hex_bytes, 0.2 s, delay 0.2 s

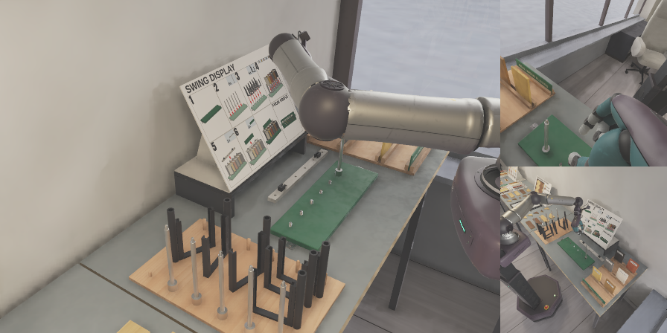R 220 524 1126, 10 92 37, 97 0 -26, 16, tips 15 25 124, 15 67 125, 7 44 74, -10 40 66, -21 39 60. Base. Camera 773, 1 53 85, 100 -1 0

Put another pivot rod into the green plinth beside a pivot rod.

77C7327BA8627F2640EDD7FA8337F28027CB7ED80080080080080080080A8007F2800800800
